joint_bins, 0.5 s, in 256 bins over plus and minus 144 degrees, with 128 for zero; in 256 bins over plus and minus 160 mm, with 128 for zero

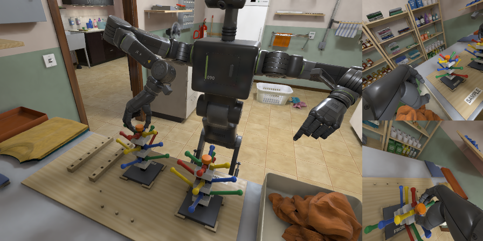R joints 117 36 -121 118 72 -89 125, 443 -201 248, 0 0 -100, 70 -71 0, 34, tips 15 22 124, 24 71 125, 6 71 125, -10 40 63, -22 39 58. L joints 114 103 -105 127 102 -46 10, 361 326 312, 14 -39 -91, -93 26 -26, 18, tips 15 -24 124, 16 -70 125, 6 -44 74, -10 -40 66, -22 -39 60. Torso joints 374. Base. Camera 959 189 644, -80 -34 -50, -40 92 2

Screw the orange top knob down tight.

131 144 124 131 125 159 75 90 128 128 128 128 128 128 128 128 128 128 128 130 128 128 129 128 128 128 128 128 128 128 47 128 128 128 128 128 128 128 128 128 128 128 128 128 128 128 128 128 128 128
